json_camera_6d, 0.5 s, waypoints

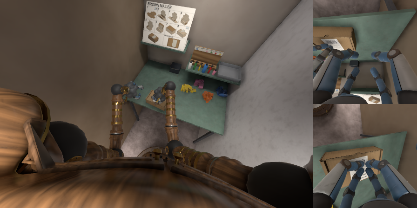R -1 -54 1002, -35 25 90, -22 -96 18, 12, tips 0 -16 179, 16 0 179, 0 16 179, -16 0 179. L -170 -124 949, 30 -12 95, -88 36 32, 60, tips 0 40 179, 40 0 179, 0 -39 179, -40 0 179. Base. Head 10 60. Camera 958, 0 -50 -87
{"right": {"position": [-0.001, -0.054, 1.002], "rotation": [-0.911, 0.134, -0.391, -0.217, -0.960, 0.176], "gripper": 0.012, "thumb": [0.000, -0.016, 0.179], "index": [0.016, 0.000, 0.179], "middle": [0.000, 0.016, 0.179], "ring": [-0.016, 0.000, 0.179]}, "left": {"position": [-0.170, -0.124, 0.949], "rotation": [0.379, 0.925, -0.005, -0.877, 0.361, 0.318], "gripper": 0.060, "thumb": [0.000, 0.040, 0.179], "index": [0.040, 0.000, 0.179], "middle": [0.000, -0.039, 0.179], "ring": [-0.040, 0.000, 0.179]}, "base": [0.000, 0.000, 0.000], "head": [0.179, 1.049]}

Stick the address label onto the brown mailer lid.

{"right": {"position": [-0.002, -0.044, 1.022], "rotation": [-0.910, 0.134, -0.393, -0.218, -0.959, 0.178], "gripper": 0.013, "thumb": [0.000, -0.016, 0.179], "index": [0.016, 0.000, 0.179], "middle": [0.000, 0.016, 0.179], "ring": [-0.016, 0.000, 0.179]}, "left": {"position": [-0.170, -0.124, 0.950], "rotation": [0.379, 0.925, -0.005, -0.877, 0.361, 0.318], "gripper": 0.060, "thumb": [0.000, 0.040, 0.179], "index": [0.040, 0.000, 0.179], "middle": [0.000, -0.040, 0.179], "ring": [-0.040, 0.000, 0.179]}, "base": [0.000, 0.000, 0.000], "head": [0.178, 1.048]}
